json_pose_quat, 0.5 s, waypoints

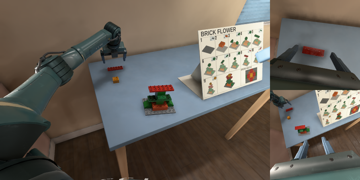R 427 -88 312, 45 38 -81, 63 -77 -1, 46. L 648 478 63, 33 30 -89, 68 -73 0, 110. Base. Head 29 40. Camera 104 40 412, 67 36 -65, 48 -88 0
{"right": {"position": [0.427, -0.088, 0.312], "rotation": [0.107, -0.895, -0.320, -0.291], "gripper": 0.046}, "left": {"position": [0.648, 0.478, 0.063], "rotation": [0.084, -0.906, -0.355, -0.216], "gripper": 0.110}, "base": [0.000, 0.000, 0.000], "head": [0.498, 0.706]}

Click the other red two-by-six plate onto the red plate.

{"right": {"position": [0.427, -0.089, 0.312]}, "left": {"position": [0.650, 0.480, 0.017], "rotation": [0.085, -0.903, -0.360, -0.219]}}
